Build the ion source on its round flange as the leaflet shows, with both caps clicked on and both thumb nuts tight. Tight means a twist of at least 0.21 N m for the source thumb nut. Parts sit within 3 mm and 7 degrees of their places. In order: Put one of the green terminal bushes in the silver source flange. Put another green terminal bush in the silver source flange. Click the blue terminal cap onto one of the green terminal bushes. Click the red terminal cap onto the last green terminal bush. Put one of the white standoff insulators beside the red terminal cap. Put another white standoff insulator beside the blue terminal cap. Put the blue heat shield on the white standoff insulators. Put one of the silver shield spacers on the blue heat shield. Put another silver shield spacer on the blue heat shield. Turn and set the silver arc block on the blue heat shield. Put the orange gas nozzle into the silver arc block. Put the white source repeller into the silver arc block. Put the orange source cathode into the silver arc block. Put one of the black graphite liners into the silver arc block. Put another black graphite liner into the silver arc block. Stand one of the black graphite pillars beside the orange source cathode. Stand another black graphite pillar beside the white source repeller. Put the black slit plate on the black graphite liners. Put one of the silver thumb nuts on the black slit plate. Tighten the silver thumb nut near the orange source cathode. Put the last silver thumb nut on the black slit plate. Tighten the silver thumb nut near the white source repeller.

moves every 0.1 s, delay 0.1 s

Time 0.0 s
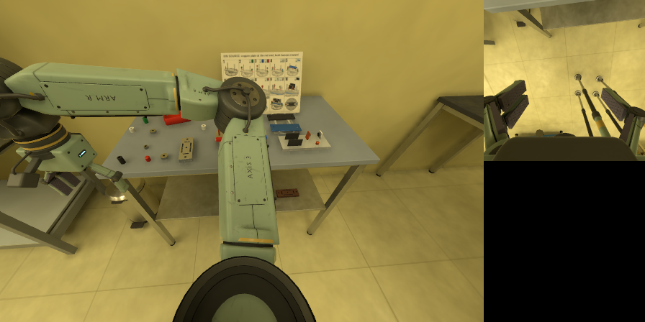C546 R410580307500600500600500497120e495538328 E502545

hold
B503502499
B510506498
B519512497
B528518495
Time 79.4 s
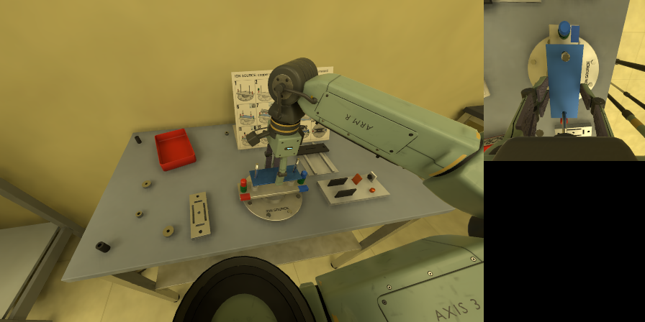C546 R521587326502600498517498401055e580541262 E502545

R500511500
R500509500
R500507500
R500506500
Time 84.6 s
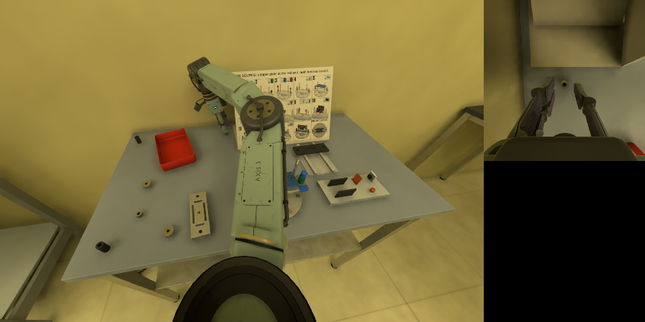C546 R478604410527596504516500401034e510550331 E502545

R501509500
R500505500
hold
hold
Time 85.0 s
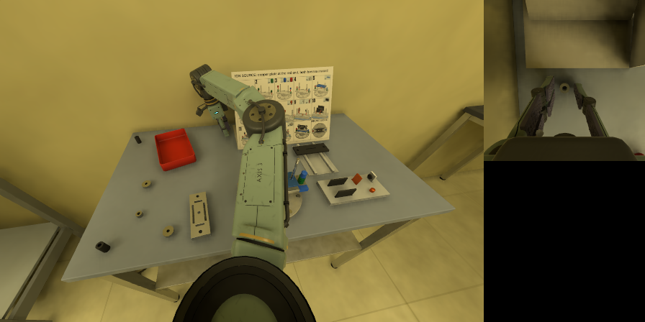C546 R478608410527596504516500401034e511552331 E502545

R499499500500500500478
hold
R500500500
hold
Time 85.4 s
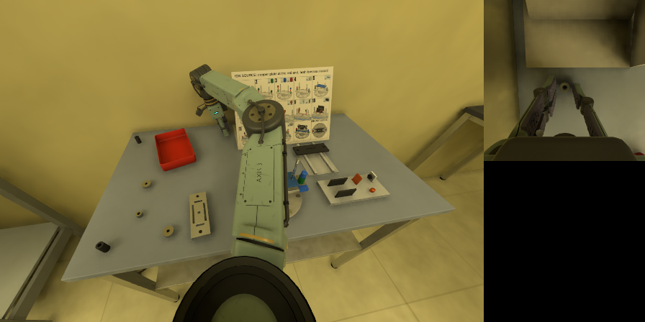C546 R478608410527596504516500401026e511552331 E502545

hold
hold
hold
R500500500500500500496
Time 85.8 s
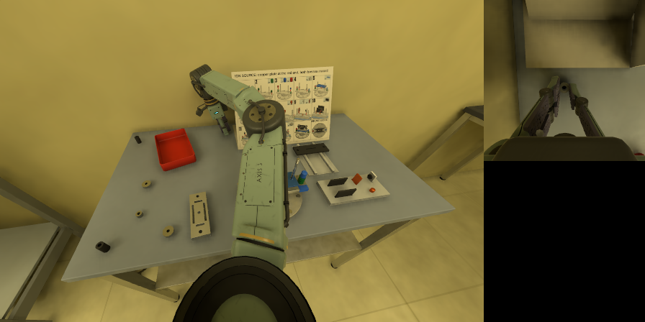C546 R478608410527596504516500401016e511552331 E502545

hold
hold
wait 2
R495496499
R489493498
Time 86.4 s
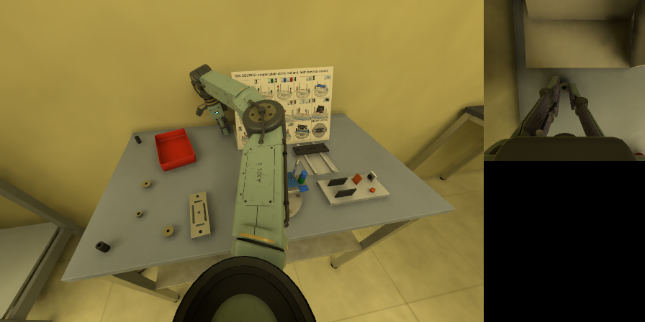C546 R478608410527596504516500401015e511552331 E502545

R481494497
R476499496
R480502496
R488503498
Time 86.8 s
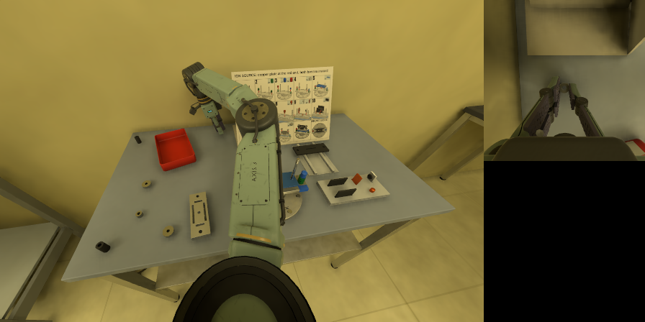C546 R471606408527596504516500401015e506551332 E502545

R494504499
R497505500
R499503500
R500501500500500500519
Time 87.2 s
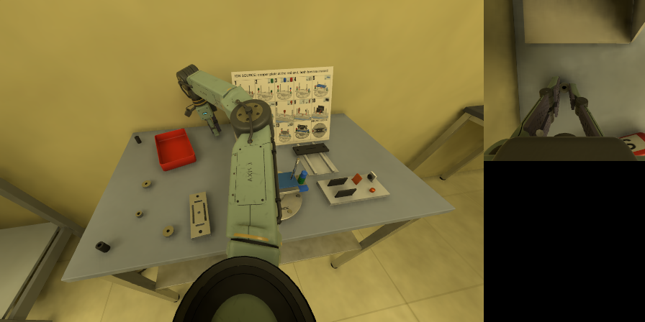C546 R467608408527596504516500401015e504552332 E502545

hold
hold
hold
hold
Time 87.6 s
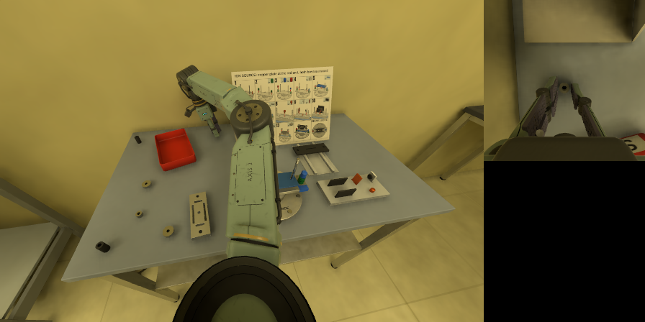C546 R467609408527596504516500401027e504552332 E502545

hold
hold
hold
R500494500
R500486500500500501500
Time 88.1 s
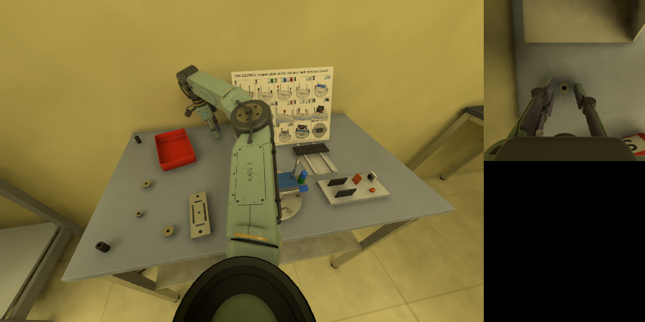C546 R467608408527596504516500401035e504552332 E502545

R501479500499500506500
R502477500498500511500
R503483500498500514500
R502491500498500514500
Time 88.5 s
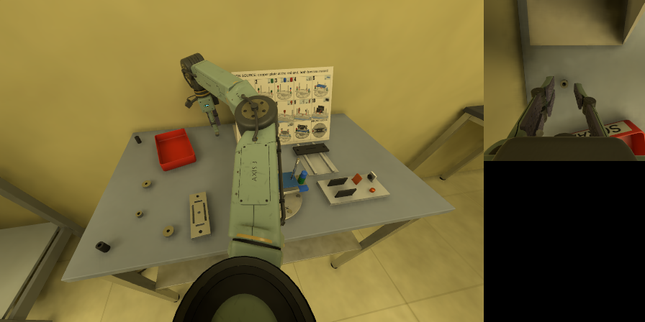C546 R467600408516599503516500401035e506549331 E502545

R502500501498500511500
R501507501498500509500
R500510500
R501508500500500502500
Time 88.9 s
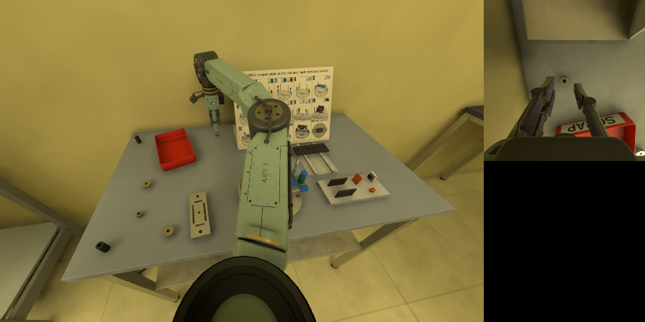C546 R468600408501600500516500401035e513551331 E502545

R499504500
hold
hold
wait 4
R500509500
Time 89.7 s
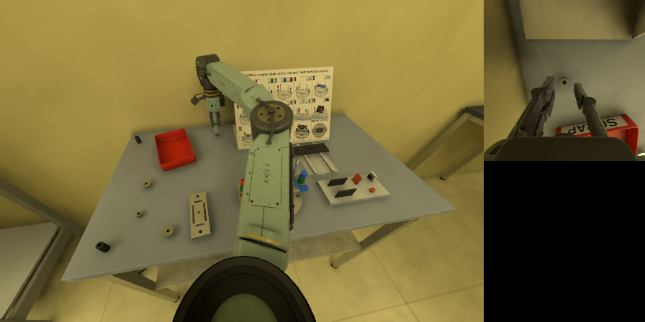C546 R468602408500600500516500401035e514552331 E502545

R500517499
R501518499
R501515500
R500508500
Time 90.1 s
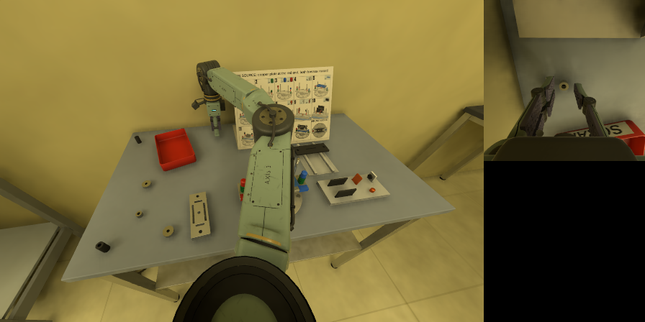C546 R468607408500600500516500401035e516554331 E502545

R500503500
hold
R500500500500500500478
hold
hold
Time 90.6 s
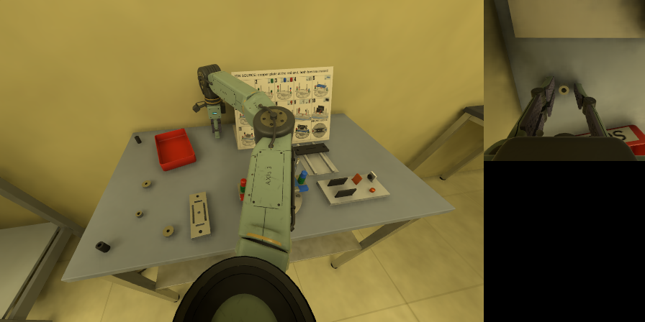C546 R468610408500600500516500401034e516555331 E502545

hold
hold
hold
hold
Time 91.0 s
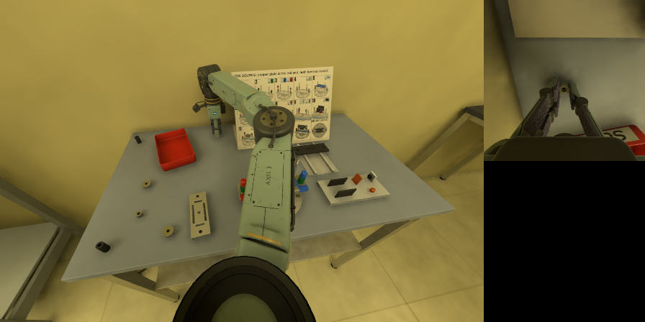C546 R468610408500600500516500401015e516555331 E502545

R500500500500500500496
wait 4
R500491499
R501481496
R503471485
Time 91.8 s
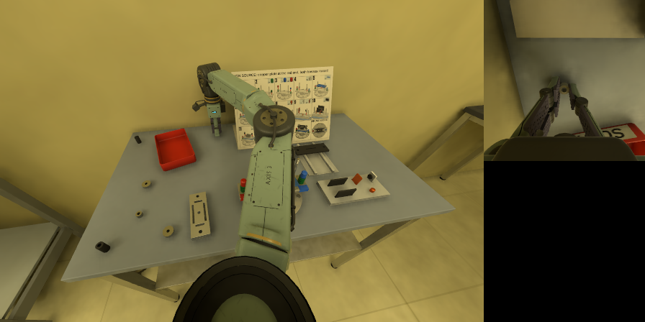C546 R468607407500600500516500401015e516555331 E502545

R504465473
R506465465
R508468461
R512471459
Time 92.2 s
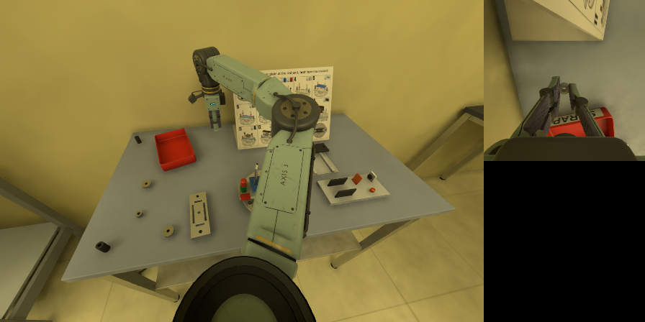C546 R470593395500600501516501401015e525546326 E502545

R516473459
R520478458
R523483458
R527485459
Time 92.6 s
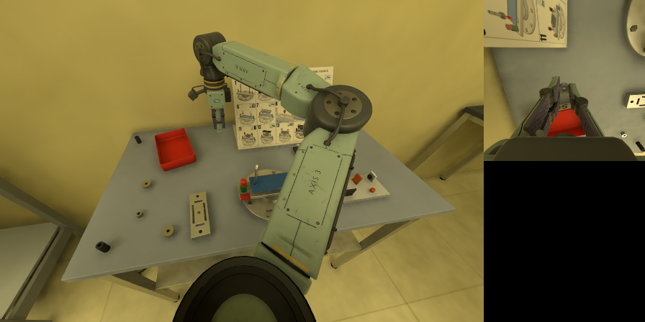C546 R478582377500600502516502401015e540538316 E502545

R531485460
R533486462
R534487464
R537487465
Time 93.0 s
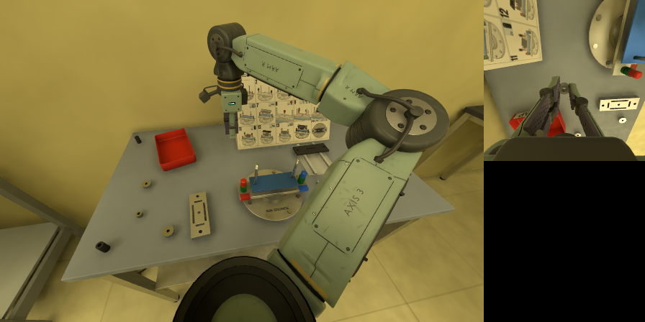C546 R491576360500600501516501401015e555534302 E502545

R538487467
R539488468
R540488470
R541488472
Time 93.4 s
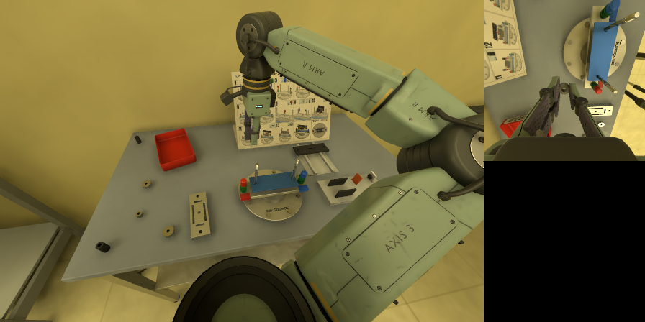C546 R508571346500600501516501401015e568534286 E502545

R543489472
R544490473
R542493476e515508464
R536500480e511505466
